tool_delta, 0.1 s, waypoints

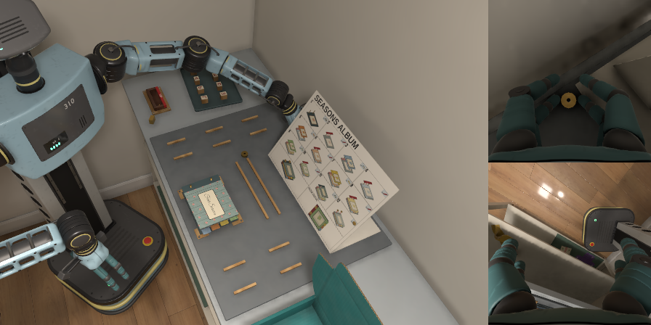R -355 1048 435, 0 100 1, -85 -1 53, 112, tips 19 -79 124, 19 78 124, -19 79 124, -19 -78 124. L 290 1093 993, 64 76 -10, -16 0 -99, 27, tips 19 22 131, 19 -22 131, -19 -23 131, -19 22 131. Base. Camera 1132, 3 79 61, 100 -4 0

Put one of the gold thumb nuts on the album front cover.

R500500500500500500500t500500500i500500500m500501500r500500500 L500501501500500500487t500494500i500508500m500505500r500494500 B499500500
